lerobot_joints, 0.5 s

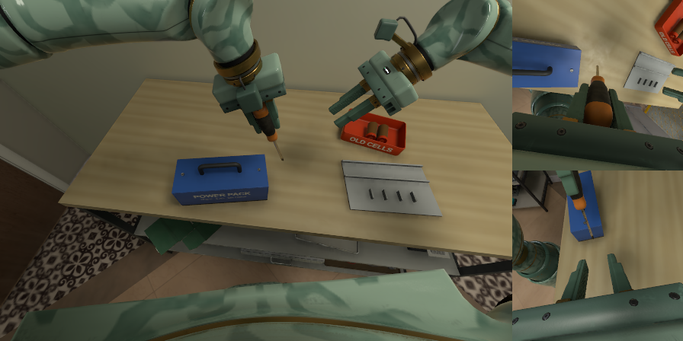R joints 93 67 -83 108 -81 79 -77, 455 -212 228, 0 66 -76, 100 0 0, 30. L joints 108 16 -93 99 -100 81 55, 437 -54 233, 0 -34 -94, -7 -94 34, 28. Torso joints 319. Base. Camera 143 -6 521, 54 -5 -84, -9 -100 0
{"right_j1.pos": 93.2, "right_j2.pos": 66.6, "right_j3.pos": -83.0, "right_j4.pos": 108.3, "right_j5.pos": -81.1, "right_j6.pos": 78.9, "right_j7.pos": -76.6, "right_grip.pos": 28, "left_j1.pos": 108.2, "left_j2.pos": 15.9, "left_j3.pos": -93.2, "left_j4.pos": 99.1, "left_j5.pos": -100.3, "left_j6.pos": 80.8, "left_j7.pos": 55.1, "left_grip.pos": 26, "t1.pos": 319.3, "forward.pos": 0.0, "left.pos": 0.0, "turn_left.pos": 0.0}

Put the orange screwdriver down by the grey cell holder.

{"right_j1.pos": 92.9, "right_j2.pos": 64.8, "right_j3.pos": -82.8, "right_j4.pos": 109.1, "right_j5.pos": -81.9, "right_j6.pos": 77.3, "right_j7.pos": -73.4, "right_grip.pos": 28, "left_j1.pos": 89.7, "left_j2.pos": 25.3, "left_j3.pos": -85.3, "left_j4.pos": 102.0, "left_j5.pos": -100.2, "left_j6.pos": 58.6, "left_j7.pos": 55.7, "left_grip.pos": 0, "t1.pos": 319.4, "forward.pos": 0.0, "left.pos": -0.1, "turn_left.pos": 0.0}
